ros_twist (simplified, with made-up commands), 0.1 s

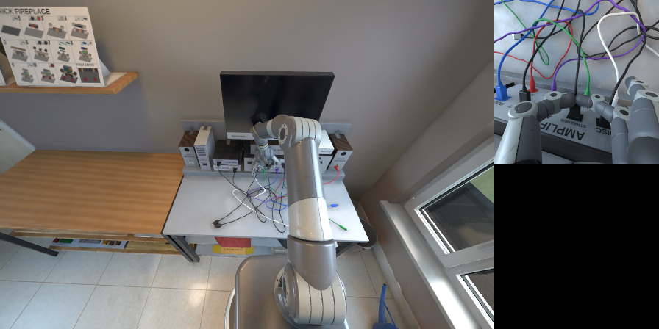R 703 -3 135, -6 -22 -97, 2 97 -22, 0, tips 0 -13 159, 30 95 177, 0 8 162, -30 94 177. Base. Camera 13 153 921, 68 -3 -73, -4 -100 0

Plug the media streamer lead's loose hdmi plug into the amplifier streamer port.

twist: {linear: {x: 0.008, y: 0.002, z: 0.007}, angular: {x: 0.00, y: 0.00, z: 0.00}}
gripper: {position: 0.000}
thumb: {thumb_x: 0.000, thumb_y: 0.000, thumb_z: 0.000}
index: {index_x: 0.000, index_y: 0.000, index_z: 0.000}
middle: {middle_x: 0.000, middle_y: 0.000, middle_z: 0.000}
ring: {ring_x: 0.000, ring_y: 0.000, ring_z: 0.000}
cmd_vel: {linear: {x: 0.000, y: 0.000}, angular: {z: 0.00}}
